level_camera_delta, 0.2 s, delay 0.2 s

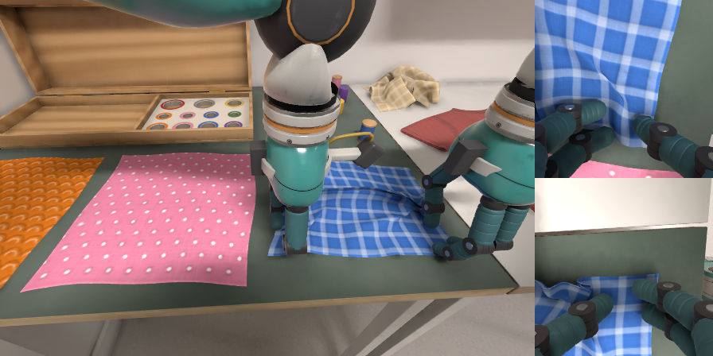R 222 248 177, 1 100 0, 5 0 -100, 18, tips 0 -17 145, 12 15 146, -12 22 147. L 26 248 176, 0 100 1, 6 1 -100, 17, tips 0 16 145, 12 -22 147, -12 -15 147. Base. Head -3 42. Camera 265, 0 67 74, 100 0 0

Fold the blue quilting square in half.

R500501502501500500489t500507501i500492500m500499500 L499502499499500501483t500494500i500501500m500508500
